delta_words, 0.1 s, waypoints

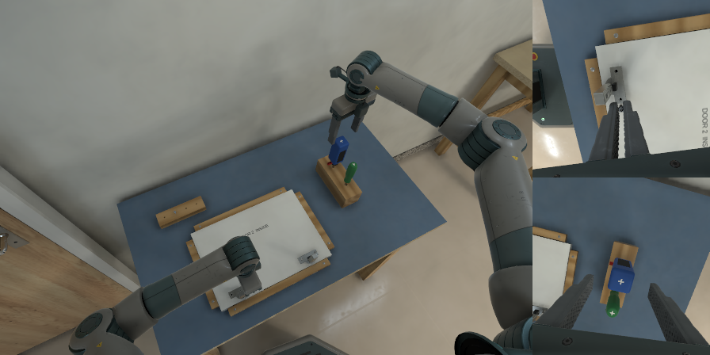R 254 822 666, 0 100 0, 85 0 53, 85. L -54 1003 242, 0 100 0, -45 0 89, 8. Base. Camera 1086, 1 85 52, 100 -1 0

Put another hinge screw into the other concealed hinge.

R right 0 tipaway 0 L down 8 tipaway 0 close 8 B500500500
